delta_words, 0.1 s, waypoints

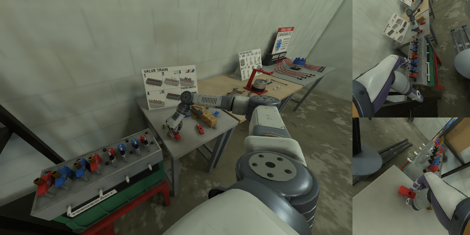R -6 519 462, 0 100 0, -77 0 -64, 7, tips 15 31 124, 16 62 125, 7 44 66, -10 40 58, -21 40 53. L -449 230 9, 0 100 1, -50 0 -87, 96, tips 15 12 123, 21 -106 124, 4 -106 125, -13 -107 122, -28 -104 102. Base. Head -40 40. Camera 550, 0 65 76, 100 0 0

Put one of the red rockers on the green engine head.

R left 1 up 63 tipaway 0 close 7t502517494i503483493m500500498r500501499l500501498 L right 0 B500500500 E501500
